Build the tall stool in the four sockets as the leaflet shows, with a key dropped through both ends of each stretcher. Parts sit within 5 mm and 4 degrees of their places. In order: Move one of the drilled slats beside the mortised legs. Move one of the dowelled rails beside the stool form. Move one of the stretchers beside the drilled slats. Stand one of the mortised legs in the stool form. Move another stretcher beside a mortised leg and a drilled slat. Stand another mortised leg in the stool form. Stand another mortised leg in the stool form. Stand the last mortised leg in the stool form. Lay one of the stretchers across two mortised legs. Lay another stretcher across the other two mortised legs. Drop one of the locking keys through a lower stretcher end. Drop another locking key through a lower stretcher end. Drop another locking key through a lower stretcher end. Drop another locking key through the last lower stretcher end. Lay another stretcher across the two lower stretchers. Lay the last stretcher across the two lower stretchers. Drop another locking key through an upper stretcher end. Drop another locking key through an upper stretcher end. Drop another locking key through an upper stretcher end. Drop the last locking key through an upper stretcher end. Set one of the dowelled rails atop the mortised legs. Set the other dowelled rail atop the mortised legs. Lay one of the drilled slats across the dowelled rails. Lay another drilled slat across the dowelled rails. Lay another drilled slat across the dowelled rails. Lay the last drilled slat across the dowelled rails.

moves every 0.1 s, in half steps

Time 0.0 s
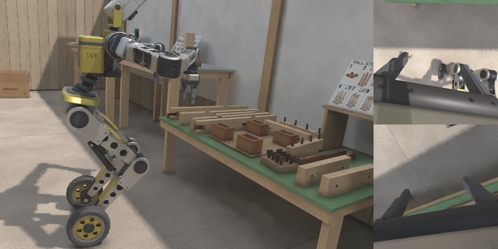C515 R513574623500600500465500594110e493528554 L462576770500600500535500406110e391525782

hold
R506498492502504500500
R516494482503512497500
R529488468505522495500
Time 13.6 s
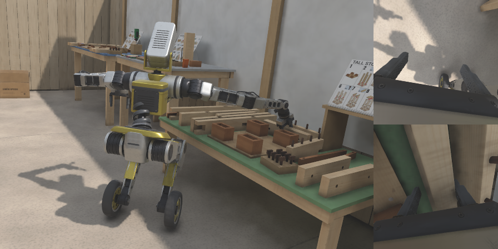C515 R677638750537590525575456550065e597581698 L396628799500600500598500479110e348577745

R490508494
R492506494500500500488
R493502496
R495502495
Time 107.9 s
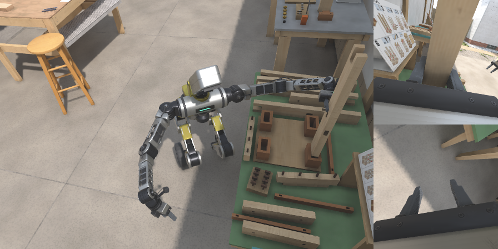C548 R445826380539591489580461454059e417788457 L657753478474500403403500526038e621786570

L499500502
L499502502
L497500501497500501500
L497494501
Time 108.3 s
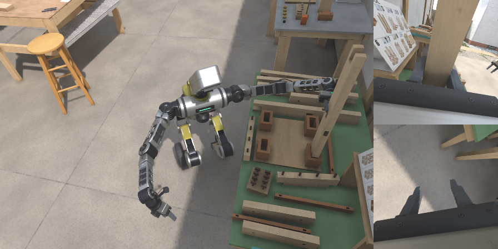C548 R445826380539591489580461454059e417788457 L657754478474499403403500526038e621789570

hold
hold
L499498502
L500504500
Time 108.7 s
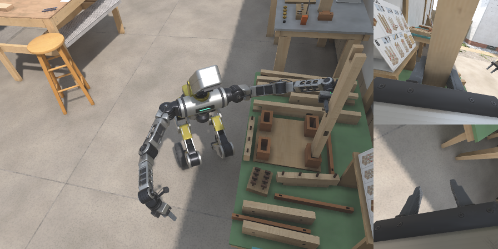C548 R445826380539591489580461454059e417788457 L657754478475499403403500525038e621789570

L498506499
L497504501
L497502501
L500504500
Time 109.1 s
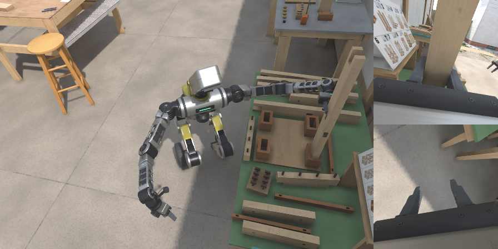C548 R445826380539591489580461454059e417788457 L657757478474499403403500526038e620792569

L499500502
hold
L497494501
hold
L498498499
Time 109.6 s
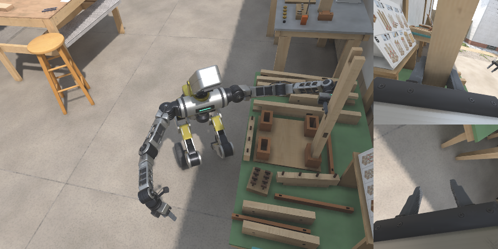C548 R445826380539591489580461454059e417788457 L657758478474499403403500526038e620793569

L498514499
L497532501
L499542502
L500542500
